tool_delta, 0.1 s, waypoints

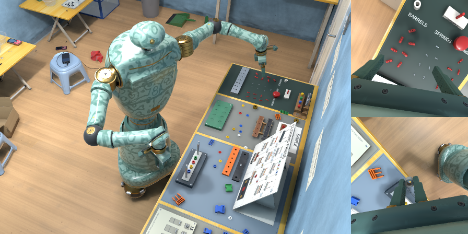R -65 1339 950, 0 100 -1, -66 0 75, 18. L 563 1382 1720, 25 97 -2, -11 0 -99, 110. Base. Camera 1479, 1 73 68, 100 -1 0

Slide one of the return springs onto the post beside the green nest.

R501500500500500500482 L499500499500500500500 B500541450
